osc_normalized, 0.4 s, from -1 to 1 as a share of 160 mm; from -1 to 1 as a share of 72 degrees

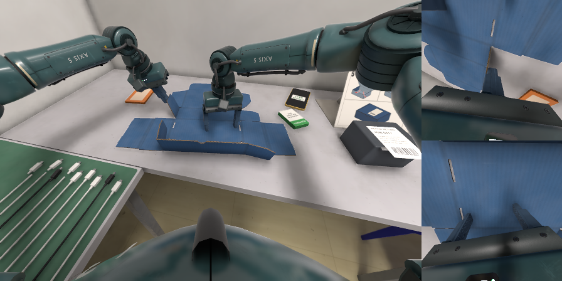R 534 -36 15, 0 0 -100, -17 98 0, 90. L 617 161 70, 26 -30 -92, 10 95 -28, 0. Base. Head 0 45. Camera 108 0 366, 71 0 -71, 0 -100 0

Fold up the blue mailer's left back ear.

[0.000, 0.000, 0.000, 0.000, 0.000, 0.000, -0.64, -0.009, -0.345, -0.092, -0.009, 0.133, 0.001, 0.99, 0.000, 0.000, 0.000, 0.000, 0.000]
